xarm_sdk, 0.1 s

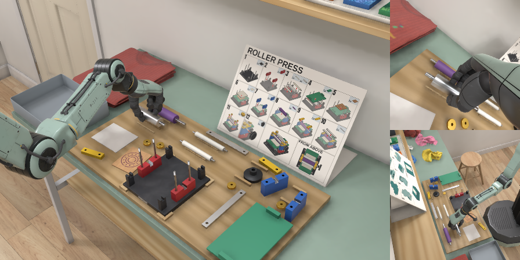R 648 342 91, 1 0 -100, 97 24 1, 25, tips 19 34 148, 30 78 150, 8 78 149, -13 50 70. Base. Camera 174 -765 965, 40 67 -62, 84 -54 -4
arm.set_servo_cartesian([647.5, 342.5, 90.5, 179.5, 0.0, 103.8])
arm.set_gripper_position(188)
arm.move_thumb(19.1, 33.5, 148.3)
arm.move_index(30.3, 77.9, 149.8)
arm.move_middle(7.9, 78.2, 149.1)
arm.move_ring(-13.5, 49.7, 69.7)
base.move(0.0, 0.0, 0.0)

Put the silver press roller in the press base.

arm.set_servo_cartesian([636.0, 299.9, 115.4, 179.8, 0.0, 103.8])
arm.set_gripper_position(77)
arm.move_thumb(23.2, 66.8, 136.1)
arm.move_index(28.0, 59.3, 143.7)
arm.move_middle(7.2, 62.7, 142.4)
arm.move_ring(-13.5, 50.3, 68.1)
